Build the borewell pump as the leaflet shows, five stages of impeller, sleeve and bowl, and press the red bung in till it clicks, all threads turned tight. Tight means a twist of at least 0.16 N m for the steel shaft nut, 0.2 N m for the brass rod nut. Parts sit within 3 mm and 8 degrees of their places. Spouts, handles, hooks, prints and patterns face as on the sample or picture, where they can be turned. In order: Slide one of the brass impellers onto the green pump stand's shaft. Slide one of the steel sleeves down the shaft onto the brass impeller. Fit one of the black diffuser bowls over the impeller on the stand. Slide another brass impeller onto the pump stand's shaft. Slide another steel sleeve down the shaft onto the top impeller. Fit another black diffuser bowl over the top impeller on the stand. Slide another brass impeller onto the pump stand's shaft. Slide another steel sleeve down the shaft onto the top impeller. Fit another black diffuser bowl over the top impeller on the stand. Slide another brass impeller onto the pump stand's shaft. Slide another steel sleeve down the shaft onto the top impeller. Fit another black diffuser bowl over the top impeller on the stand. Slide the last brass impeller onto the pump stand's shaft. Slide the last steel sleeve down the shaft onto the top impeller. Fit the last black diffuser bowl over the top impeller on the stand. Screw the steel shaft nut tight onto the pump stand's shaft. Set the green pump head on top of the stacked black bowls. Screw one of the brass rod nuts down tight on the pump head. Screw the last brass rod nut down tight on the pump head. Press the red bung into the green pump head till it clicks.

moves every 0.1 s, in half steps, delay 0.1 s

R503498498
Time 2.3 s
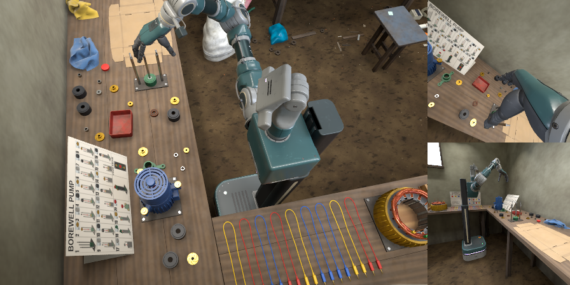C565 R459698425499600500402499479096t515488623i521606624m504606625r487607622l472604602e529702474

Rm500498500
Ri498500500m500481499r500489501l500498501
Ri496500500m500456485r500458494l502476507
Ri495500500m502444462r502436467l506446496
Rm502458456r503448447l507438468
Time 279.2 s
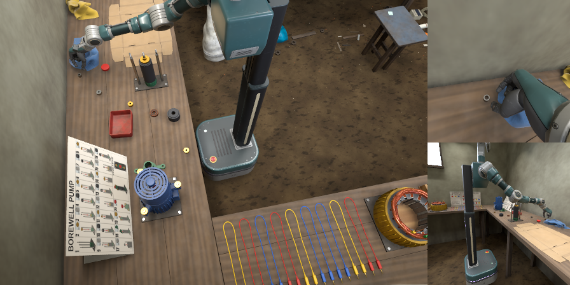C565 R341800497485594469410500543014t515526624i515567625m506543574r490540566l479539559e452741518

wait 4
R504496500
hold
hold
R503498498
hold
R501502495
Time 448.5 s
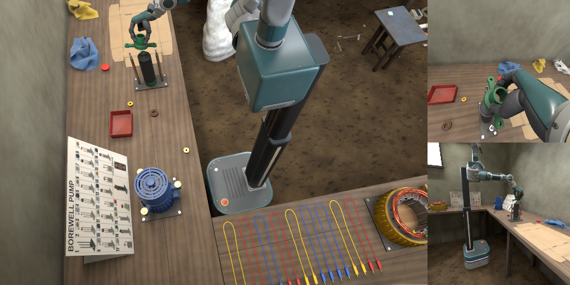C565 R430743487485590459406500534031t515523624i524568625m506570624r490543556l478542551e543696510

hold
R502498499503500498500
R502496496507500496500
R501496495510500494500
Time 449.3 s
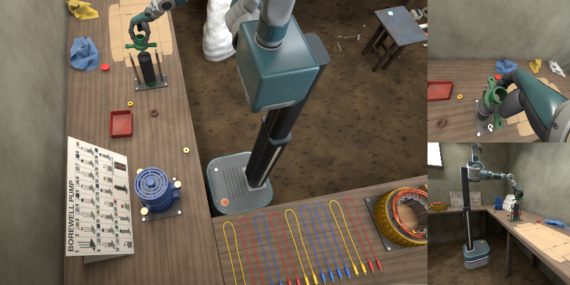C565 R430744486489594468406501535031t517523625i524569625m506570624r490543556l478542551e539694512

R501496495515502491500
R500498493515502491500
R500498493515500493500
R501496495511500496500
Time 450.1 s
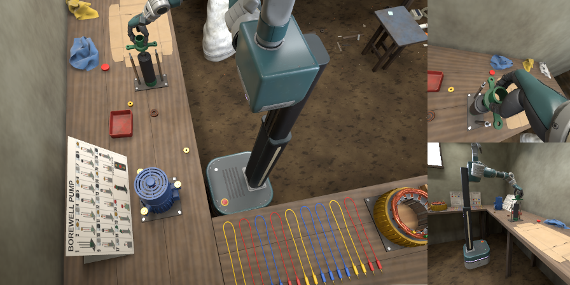C565 R429744486497599484407503537031t517523625i524569625m506570624r490543556l478542551e532689513

Rt501527491i498486496m500485494
hold
R503496498
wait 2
R504498495
R504498491501500502500
R505502485
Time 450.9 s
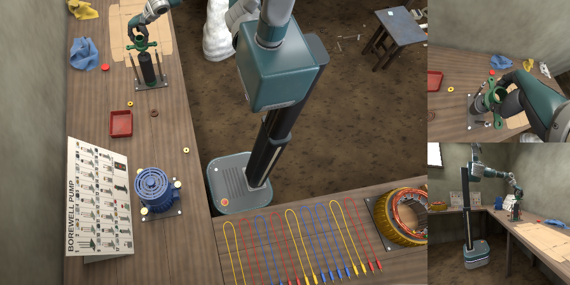C565 R430744485497599484407503537031t517523625i523569625m506570624r490543556l478542551e533689513

R508504481499498503500
R507506484498498504500
R504506488
R503504493
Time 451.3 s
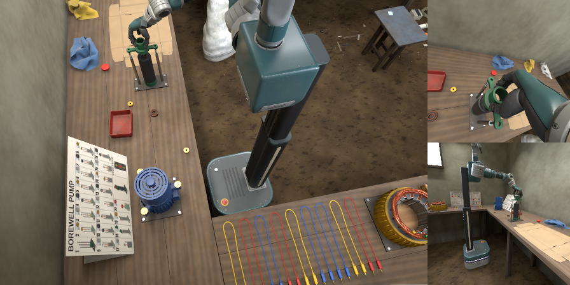C565 R430746483495598483407502536031t517523625i523569625m506570624r490543556l478542551e533691513

R504502495
hold
hold
R502496499
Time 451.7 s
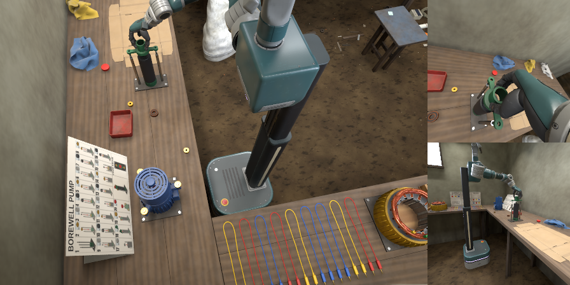C565 R430747482495598483407502536031t517523625i523569625m506570624r490543556l478542551e533691513

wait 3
R503498498
R502500496
R501502497
R502504499
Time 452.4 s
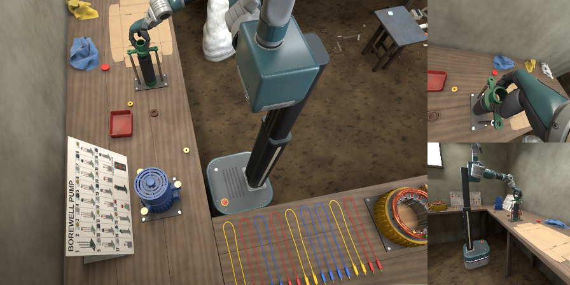C565 R430747482495598483407502536031t517523625i523569625m506570624r490543556l478542551e533691513

R502506499
R503506498t500526492m500484493
R502502496
R502500496
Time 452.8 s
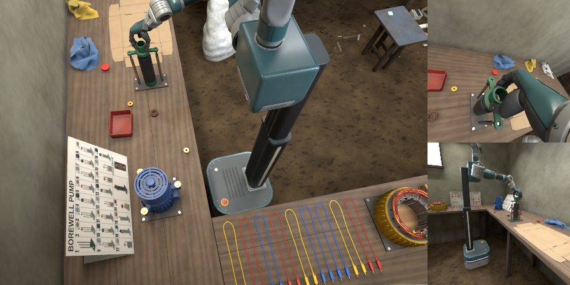C565 R430749482495598483407502536031t516523625i523568625m506569624r490543556l478542551e533691513

hold
R502498499
hold
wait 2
R503500498
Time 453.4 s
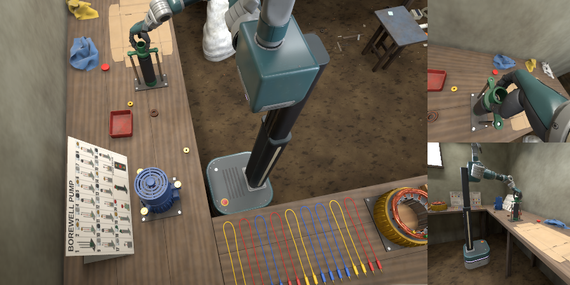C565 R430750482495598483407502536031t516523625i523568625m506569624r490543556l478542551e533691513

R503506498
R503514498e497494502
R503518498
R503518498
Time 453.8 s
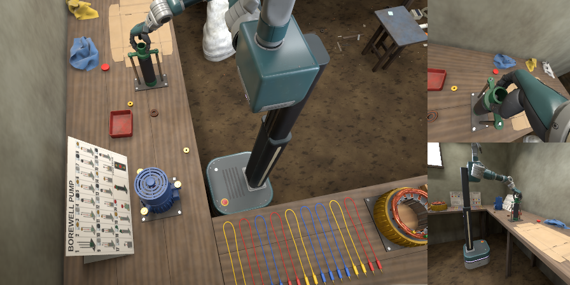C565 R430753482495598483407502536031t516523625i523568625m506569624r490543556l478542551e532691513

R502516499
R503510498
R503504498
hold
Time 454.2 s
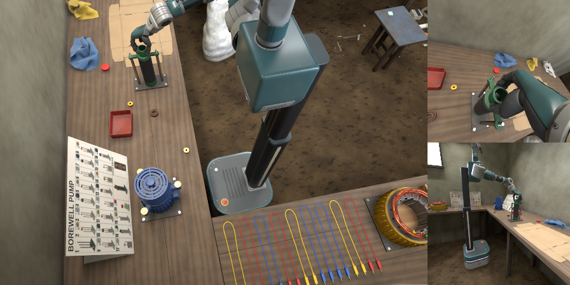C565 R430755482495598483407501536031t516523625i523568625m506569624r490543556l478542551e532691513

hold
R503504498t501514497i499493498m500492497
Rt499500500i500499500m500499500
R503502498t500499500i500501500m500501500
Rt500499500i500502500m500502500
Rt500499500i500502500m500502500
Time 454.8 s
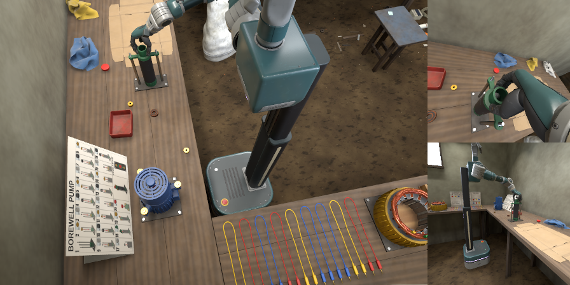C565 R430756482495598483407501536035t516520625i524570625m506571624r490543556l478542551e532691513

Rt500498500i500503500m500502500
Rt499491500i500509500m500510501r500498504l500498503
Ri500510500m500514501r500499504l500499503
R501500497t499494500m500515501r500498507l500499503
Rm500510501l501498504
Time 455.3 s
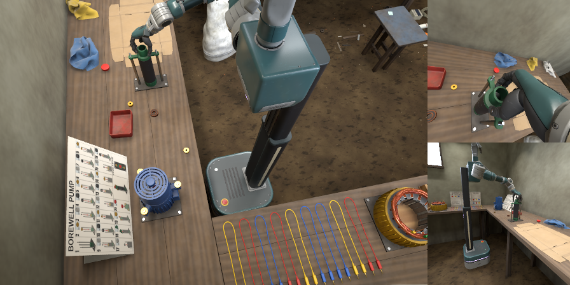C565 R431756482495598483407502536053t515513625i524579625m506582625r490542559l478541553e532692513

Rm500499500r500500504
Rm500495500r500500502l501499503
Rm500494500r500500502l501499502
Rt500501500l500500502
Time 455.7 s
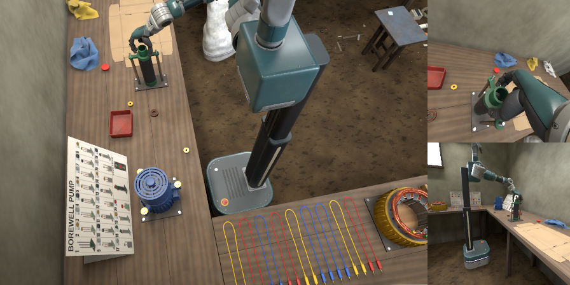C565 R430756482495598483407502536056t515512625i524581625m506584625r490541564l479539557e532691513

Rr500500502l500500502
hold
R502496499
R502490499
R502482496r500499500
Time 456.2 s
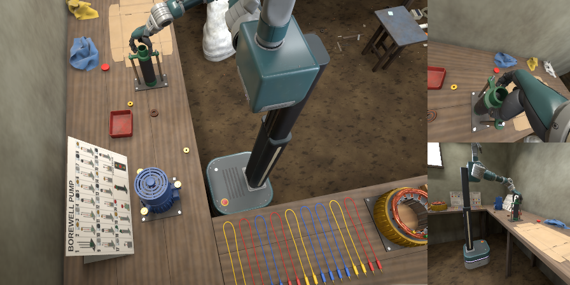C565 R430755482495598483407502536054t515512625i524581625m506581625r490541566l478539559e532691513

R502470496
R507462489
R513456478
R521460462
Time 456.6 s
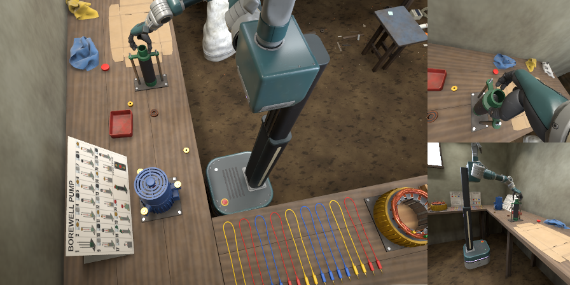C565 R431749481495598483407501536054t515512625i524581625m506581625r490540566l478539559e533691513

R528472446502500499500e503498501
R535494430e496498500
R538518419503500498500e485498502
R532540418504500500500
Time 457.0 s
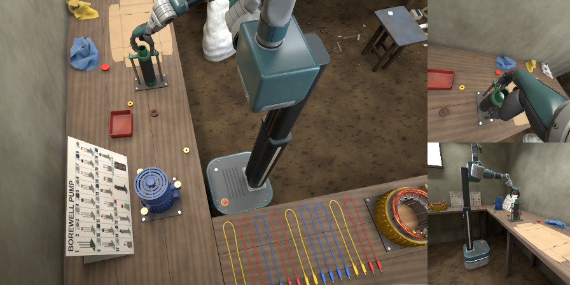C565 R437745469495599484407501536054t515512625i524581625m506581625r490540566l478539559e532691513

R520556425506502499500e454522490
R503570435508502498500e457564472
R483578445508502498500e463596454
R463584454507502496500
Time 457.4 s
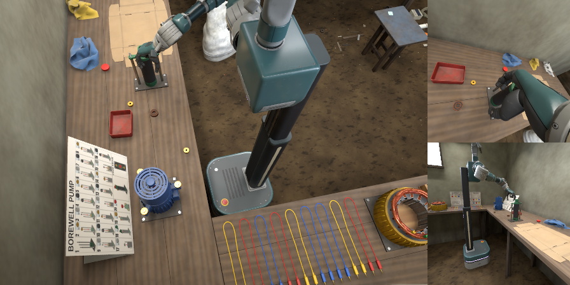C565 R439758455496599489407500538054t515512625i524581625m506581625r490540566l478539559e523703507

R444582466508502498500
R432580476508502498500
R427578488508502498500
R427580499506502499500
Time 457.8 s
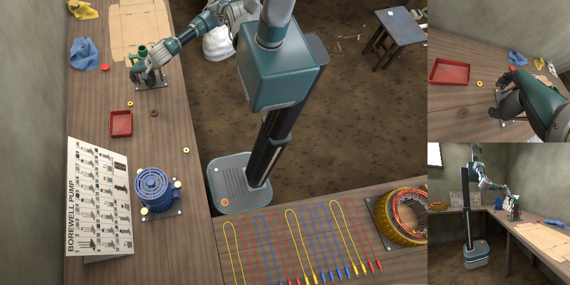C565 R427775449499600495408501539054t515512625i524581625m506581625r490540566l478539559e514720494

R434582507504502500500
R447578509504502500500
R461568509504502500500
R473554509
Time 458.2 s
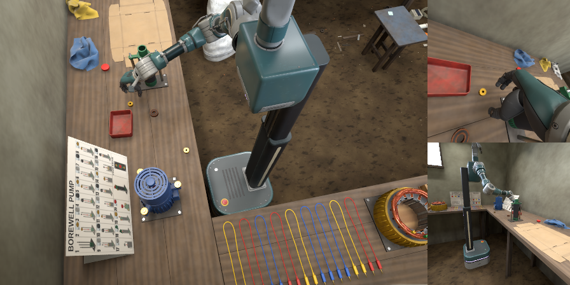C565 R414791450500600498408501540054t515512625i524581625m506581625r490540566l478539559e507728483

R485536507503500501500
R493520504e490502492
R498508501e495498499
Re498498501
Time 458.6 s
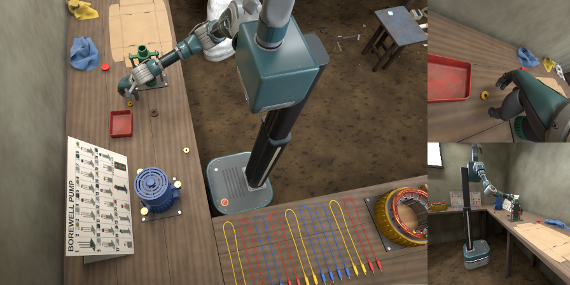C565 R410799452501600500409501540054t515512625i524581625m506581625r490540566l478539559e505729480

hold
hold
hold
R502502496t500505500i500495500m500495500
R500510493
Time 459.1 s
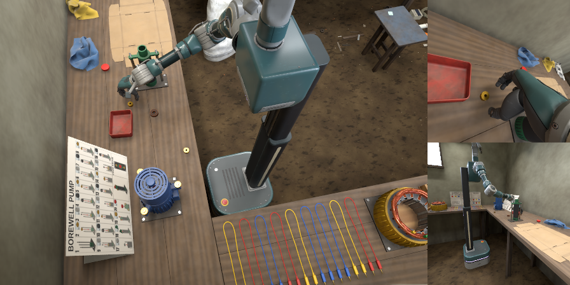C565 R410799452500600500409500541052t515513625i524580625m506581625r490540566l478539559e505730480

R497520488i500495500m500495500
R495528484t500504500i500495500m500495500
R496532481t500504500i500495500m500495500
R497532483t500501500i500499500m500499500
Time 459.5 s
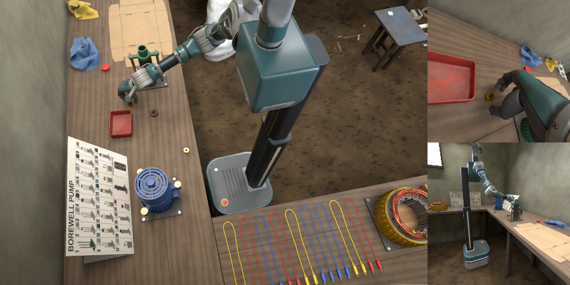C565 R409804449501600500409501540040t515519625i524573625m506574625r490540566l478539559e504732475

R499528491t500508498i500497499m500497499r500500499
R500520496t500502500i500499500m500499500r500501500
R502512499t500509498i500496499m500495499r500500499l501500499
R502506499t501517496i499491499m500491498r500500497l501501498
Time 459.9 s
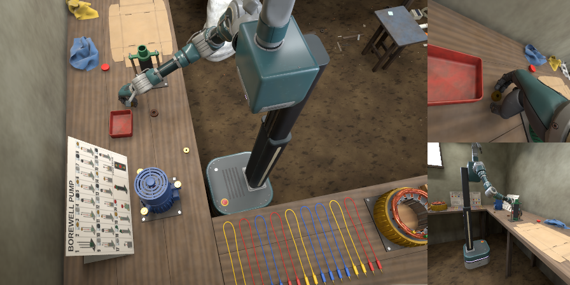C565 R409809448501600500409501541032t515524624i524571625m506571625r490540566l479539559e503734472

Rt500498500i500501500m500501500r500500501l500500501
Ri500504501r500500501l500500501
R503500498t499488502i501506501m501506501
Rt500495501i501505501
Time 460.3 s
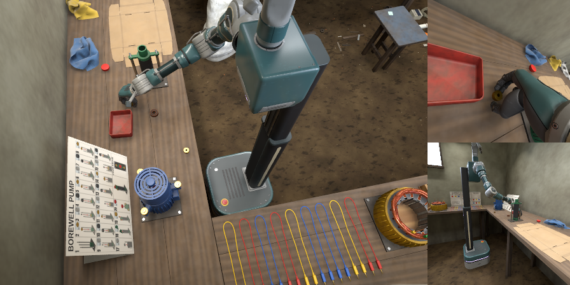C565 R409809448500600500409500540033t515523624i523570625m506571625r490540566l479539559e503734472

hold
Ri500504501
Rt500501500
R500500500i500504501
R500498500m499500501
R498496501
R498494501
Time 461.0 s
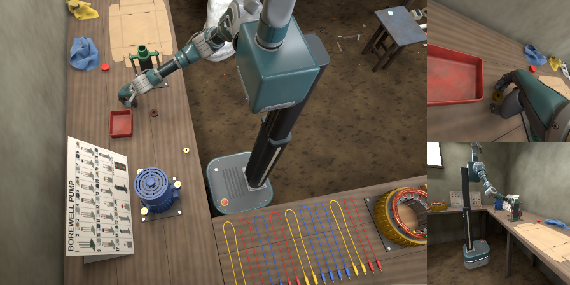C565 R408809448500600500409500540036t515522624i524573626m506573625r490540566l479539559e503734472

R500494500
Ri500498500
Ri500497499
hold
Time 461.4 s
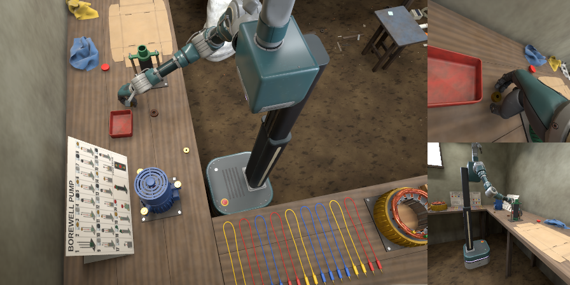C565 R408809448500600500409500541036t515522624i524574626m506573626r490540566l479539559e503734472

Rt500503500i500495500m500496500
Rt500505500i500495500m500494499
Ri500495500
Rt500504500i500494500m500494500
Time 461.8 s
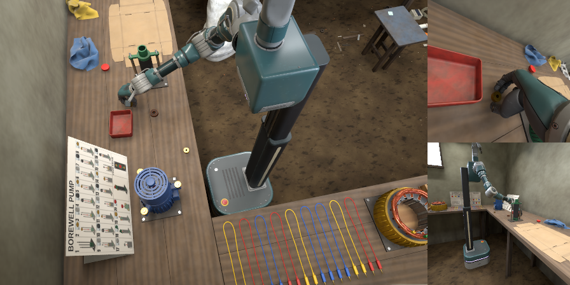C565 R408809448500600500409500541027t515526624i524568625m506567625r490540566l479539559e503733472

Rt500504500i500495500
Rt500504500i500495500m500496500
Rt500504500i500494500m500495500
Rt500499500i500499500m500495500
